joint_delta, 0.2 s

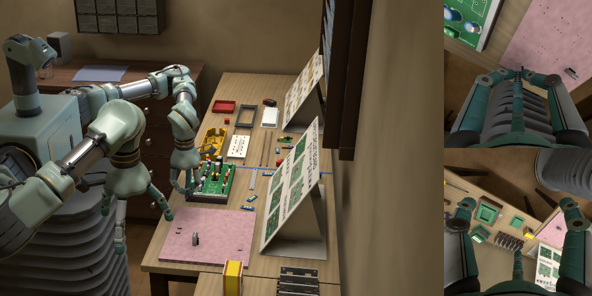R joints 119 60 -85 111 -123 146 89, 385 -320 318, 0 0 -100, 0 100 0, 142, tips 0 -82 147, 71 41 147, -71 41 147. L joints 94 47 -96 127 -123 104 20, 396 194 94, 1 0 -100, 88 -47 1, 11, tips 0 14 147, 12 -7 146, -11 -7 146. Torso joints 293. Base. Camera 708 -1236 984, -12 88 -46, 99 14 0

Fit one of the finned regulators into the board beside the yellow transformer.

R505498497496499504496500 L490540520473483536731489t500496498i495505497m504502498 T497 B500500500
